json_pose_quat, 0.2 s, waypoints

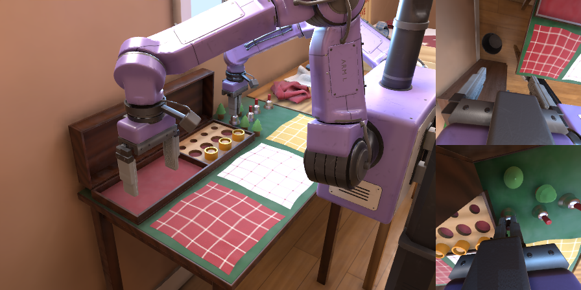R 607 -189 64, 0 0 -100, 0 -100 0, 12. L 329 476 268, 0 0 -100, 0 -100 0, 94. Base. Camera -137 888 692, 52 -69 -51, -79 -61 0
{"right": {"position": [0.607, -0.189, 0.064], "rotation": [0.000, -1.000, -0.001, -0.001], "gripper": 0.012}, "left": {"position": [0.329, 0.476, 0.268], "rotation": [0.000, -1.000, 0.001, 0.000], "gripper": 0.094}, "base": [0.000, 0.000, 0.000]}

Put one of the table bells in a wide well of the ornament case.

{"right": {"position": [0.606, -0.185, 0.104], "gripper": 0.009}}
